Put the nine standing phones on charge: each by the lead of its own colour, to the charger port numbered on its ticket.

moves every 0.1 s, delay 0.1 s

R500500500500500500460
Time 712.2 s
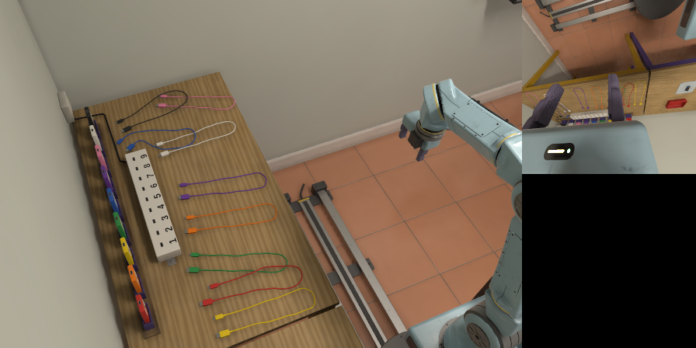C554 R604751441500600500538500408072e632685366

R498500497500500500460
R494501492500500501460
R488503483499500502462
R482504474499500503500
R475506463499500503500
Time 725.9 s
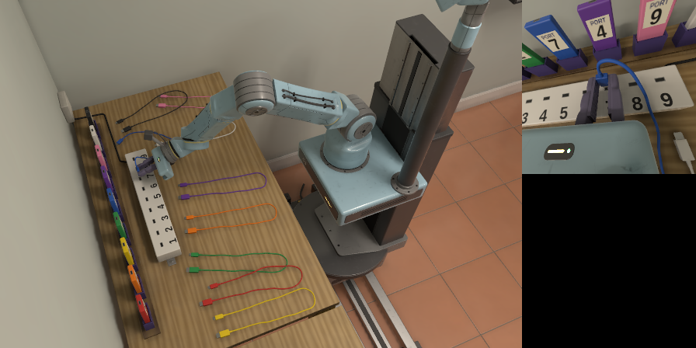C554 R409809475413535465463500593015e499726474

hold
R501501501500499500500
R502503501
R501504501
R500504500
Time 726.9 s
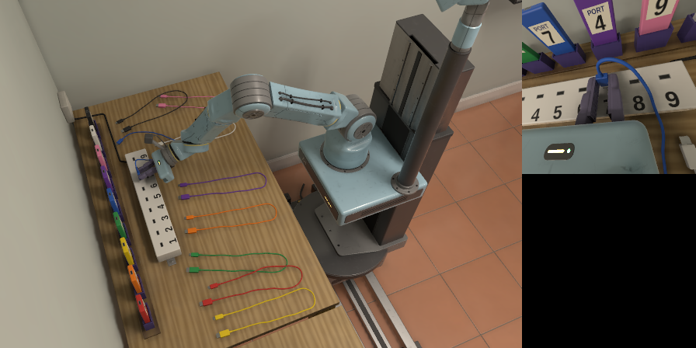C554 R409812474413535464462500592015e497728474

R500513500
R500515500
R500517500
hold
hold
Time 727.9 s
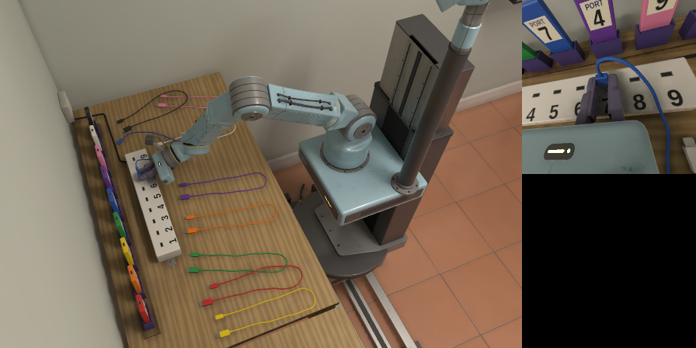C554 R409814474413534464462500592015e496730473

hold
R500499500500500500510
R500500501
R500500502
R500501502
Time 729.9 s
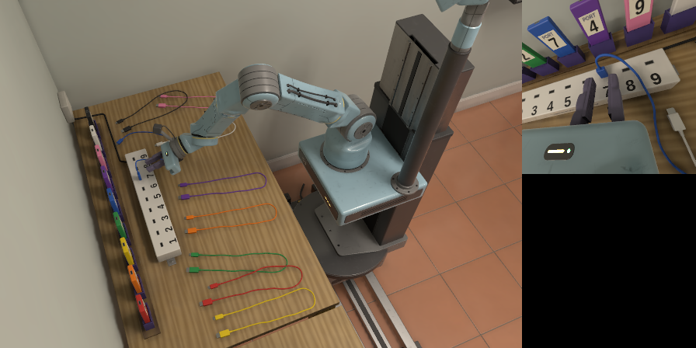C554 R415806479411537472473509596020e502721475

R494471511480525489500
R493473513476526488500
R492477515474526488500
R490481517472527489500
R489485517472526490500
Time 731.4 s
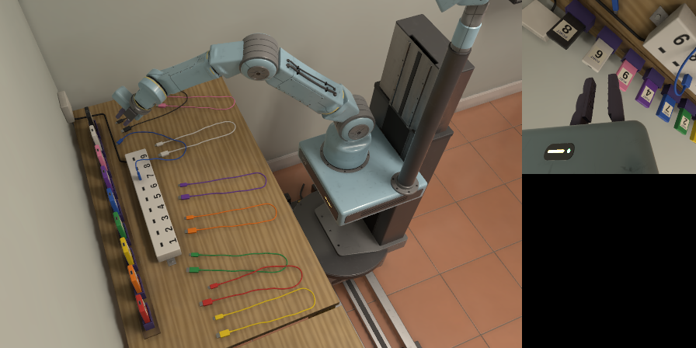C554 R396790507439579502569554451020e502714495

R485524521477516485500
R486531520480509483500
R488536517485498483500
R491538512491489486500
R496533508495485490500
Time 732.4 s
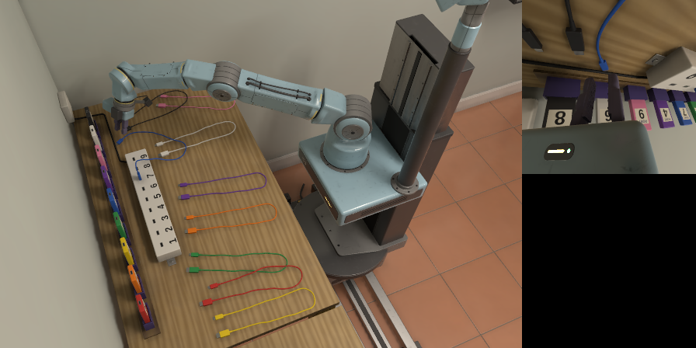C554 R388818520481594471584500446020e477758519

hold
hold
R499503498
R497507497
R496512495
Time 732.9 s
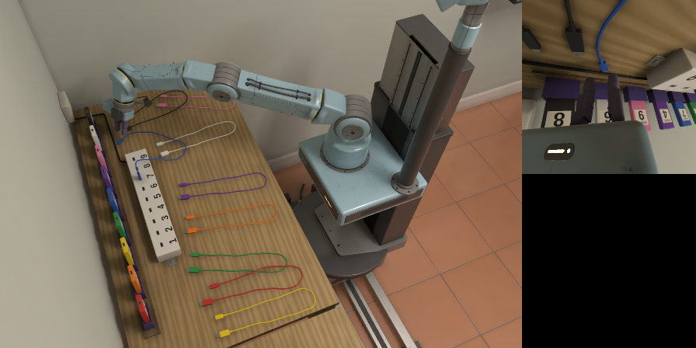C554 R388819520481594471584500446020e477759519

R496516494
R496515494500501500500
R497513496
R498508498
R498505498500500500480
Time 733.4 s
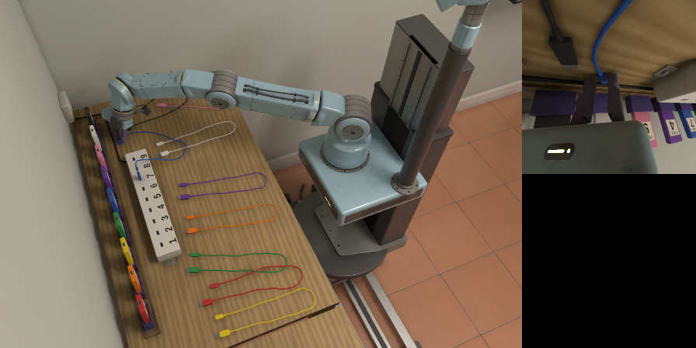C554 R386826517481594472584500445020e475765518

R498502500
R498502501
hold
hold
hold
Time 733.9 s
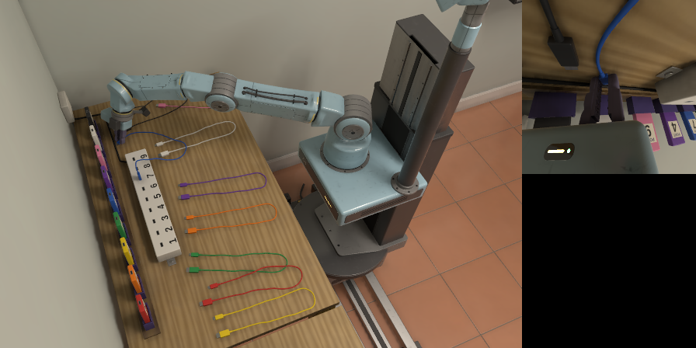C554 R385827517481594472584500445011e474769519

hold
R500495501
R501488501500499500500
R504474500501498502500
R508463499503497503500
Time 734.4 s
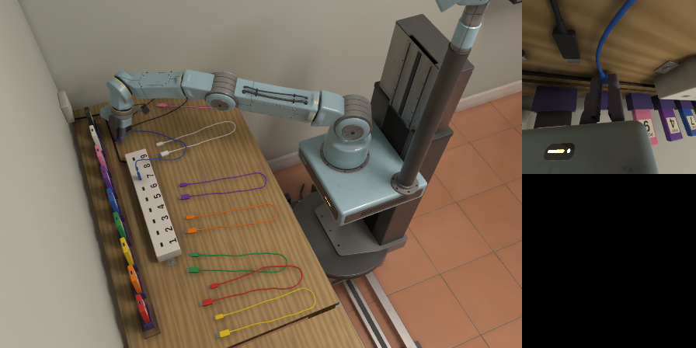C554 R385823517481594472584501446011e475767519

R513452497506494504500
R517449495508491506500
R520451489509486509500
R520457481510480511500e529443480
R517469474510476514500e528453483
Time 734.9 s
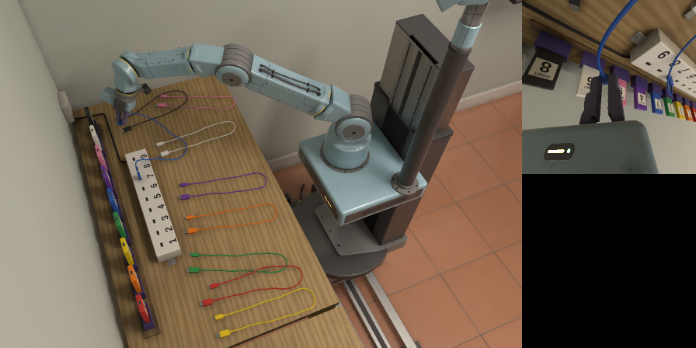C554 R394798514473594479591518464011e485736513

R514477468510472517500e529459488
R512485466510471518500
R510490464511471518500
R509492463512472519500
R508494463513473520500
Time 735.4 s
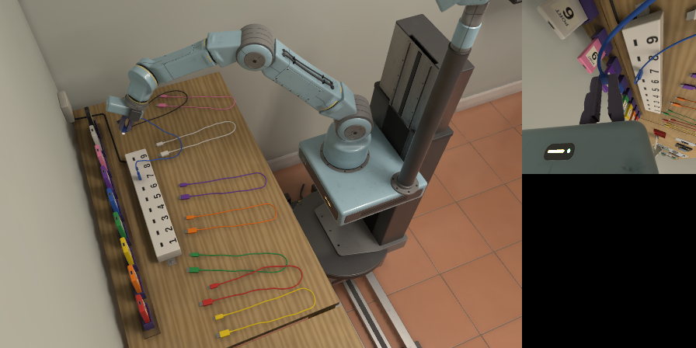C554 R401788495455586479585549520011e499716506

R507496463515473521500
R506497463516474521500
R506498463517475522500
R506499463519476522500
R505499463521478522500
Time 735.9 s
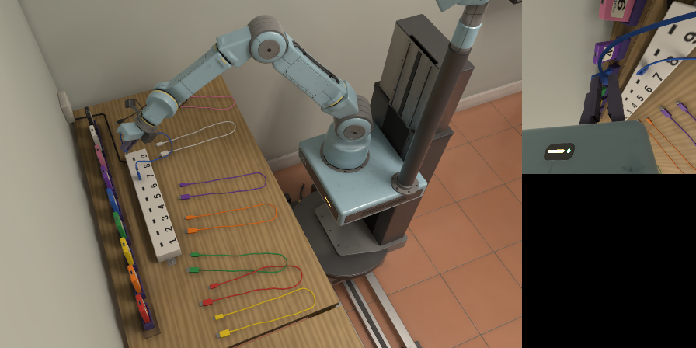C554 R405786473432569474532559574011e507708505

R503499463522479523500
R501499464523480523500e505500462
R499499464524482524500e505504453
R492501465523483524500e501511452
R485503472520484523500e495519454
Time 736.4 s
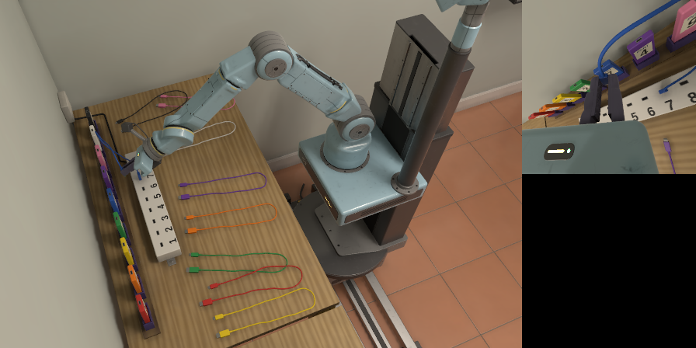C554 R405785454418549472484527595011e509708490

R479508479514487518500
R478510486509491513500
R483512493504495508500
R491510496501497504500
R496505499500499501500
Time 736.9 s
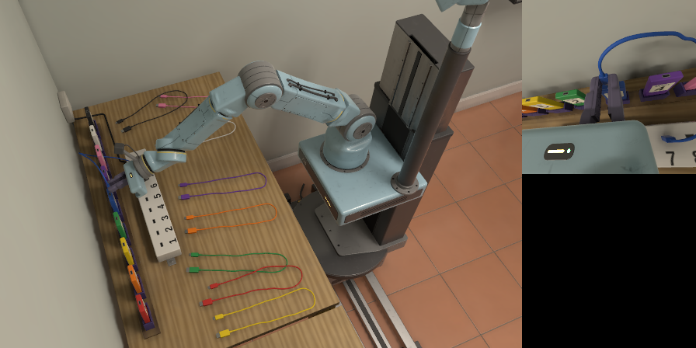C554 R396790445413533464463501593011e503720475

hold
hold
R500500501
hold
hold
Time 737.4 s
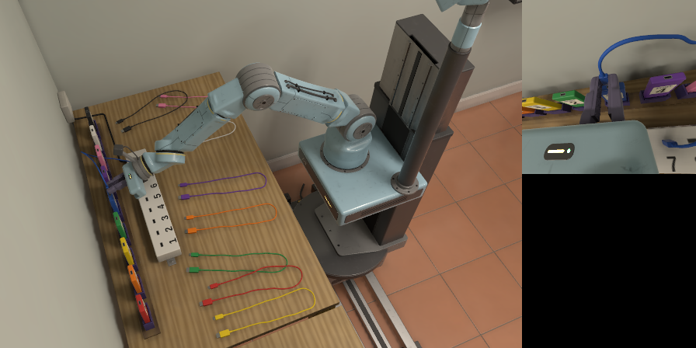C554 R395791446413533464462501593011e501721475

R500502500501500500500
R500504500
R500505500
R500505501
R500505500
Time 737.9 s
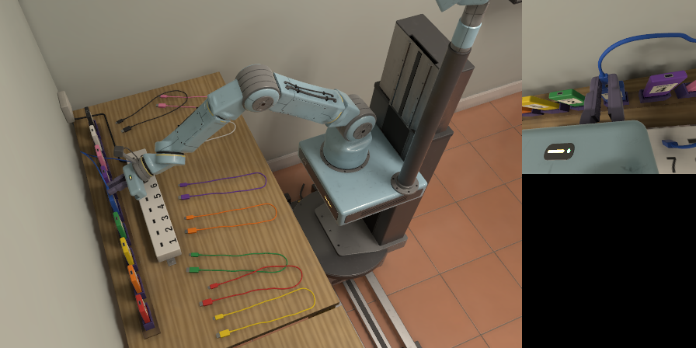C554 R395793446413533464462500593011e501722475

R500505500
R500506500
R500509500
R500511500
R500515500
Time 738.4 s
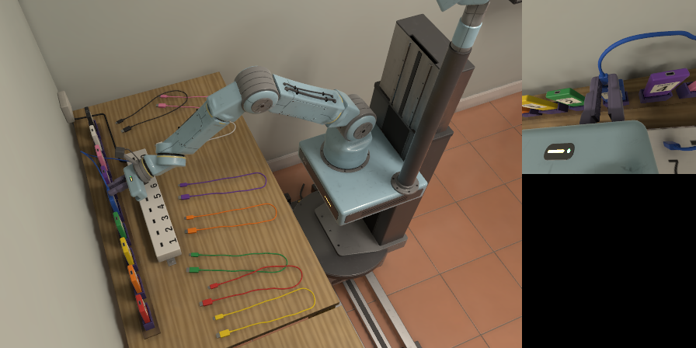C554 R395794446412532464462500593011e500723474

R500516500
R500517500
R500515500
hold
hold
R499510500
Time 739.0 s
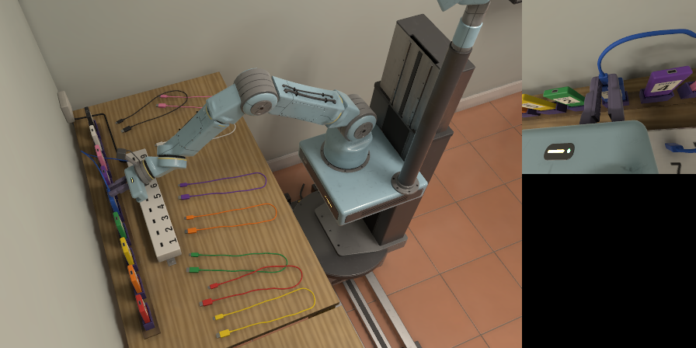C554 R395795446412530464462500592011e499725474

R499505500
R500503500
R500501500501500498510
hold
hold
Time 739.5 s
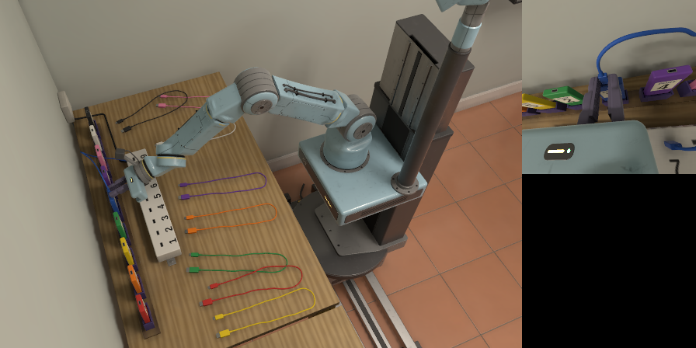C554 R395795446413533464462500593017e500724474

hold
hold
R499500501
R499499503
R503499503
R507497503
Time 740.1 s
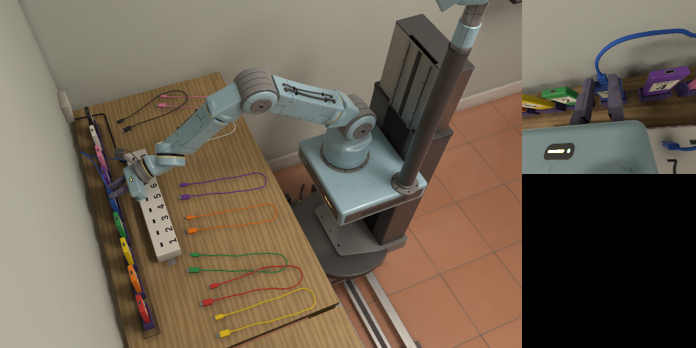C554 R395795447413534464462500593021e500724474

R511496504
R513496506
R513495505
R511496505
R506498503
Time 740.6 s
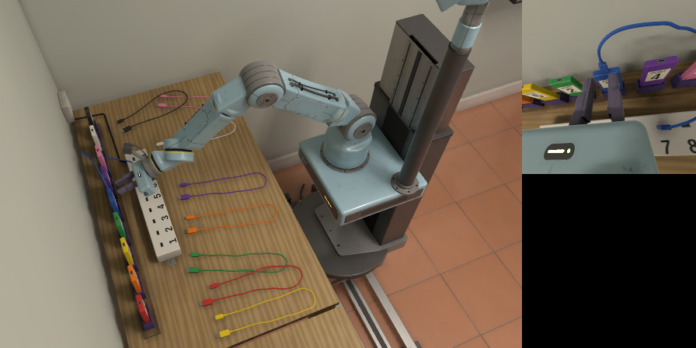C554 R401793449413534464462500593021e504719475

hold
hold
hold
R503499503498501498503
R508497506496504496500
R513494512493507492500
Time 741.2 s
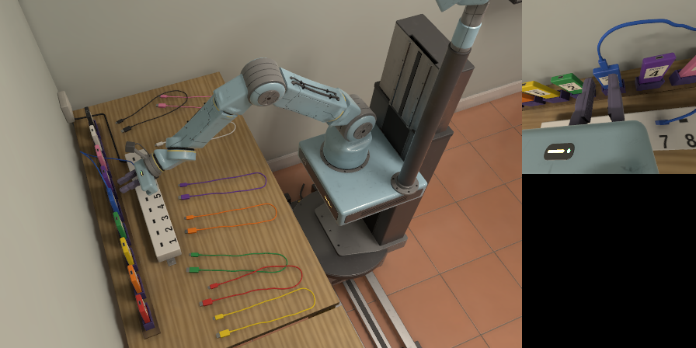C554 R403793450413534464463501593021e505717476

R517493517489511487500
R518492526484516482500
R517492530480519479500
R512494534477521478500
R507496534477522478500
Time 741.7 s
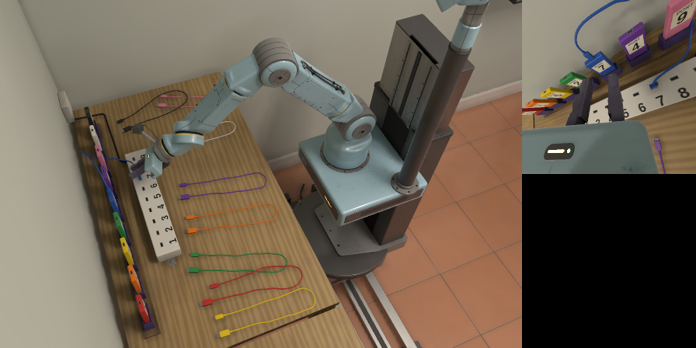C554 R411789461417550475491532594024e512707485

R502497534477524479500
R499498535477526480500
R495500534478526481500
R492501533478527481500
R490502534479528482500
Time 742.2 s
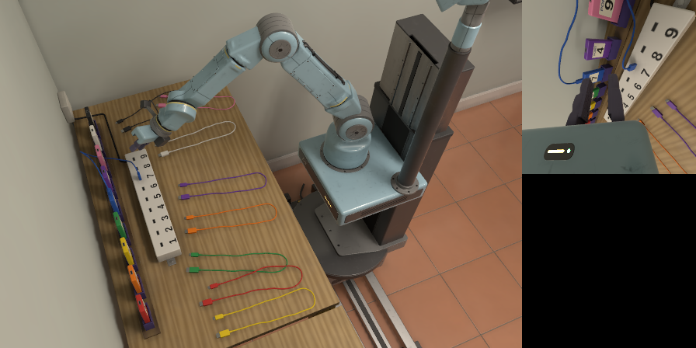C554 R412787482433573485553561558024e511704505

R489503533481528483500e488510504
R487504533482529483500
R486504532483530484500
R486506534485531485500
R486508534486531485500
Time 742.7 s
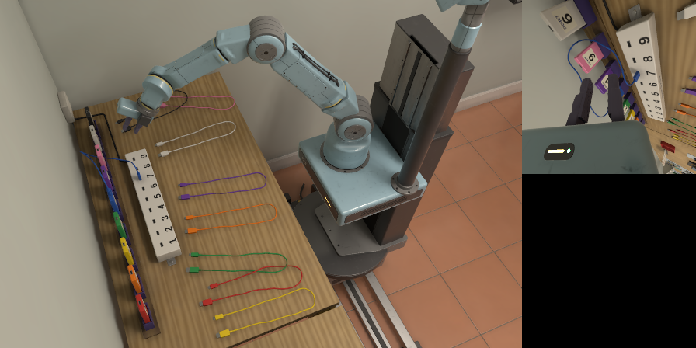C554 R405789499450586488586551503024e505710506

R486511534486531486500
R487514533487531487500
R486519534488531488500
R486525534489529489500
R488532532490525492500
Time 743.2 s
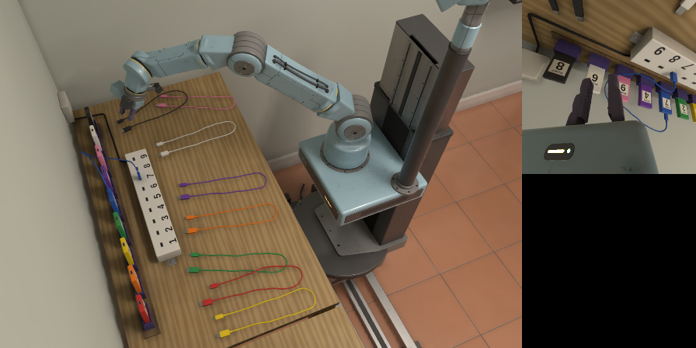C554 R398796517467594490578521441024e492725509

R489536527490520495500
R492537521491514497500
R495533515493508499500
R497523508495503501500
R498514504
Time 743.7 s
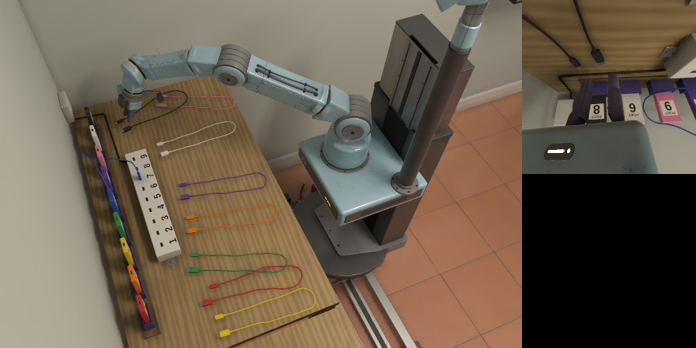C554 R393814530472595484555502416024e483742519

R500506502499500501500
hold
hold
R500500499
hold
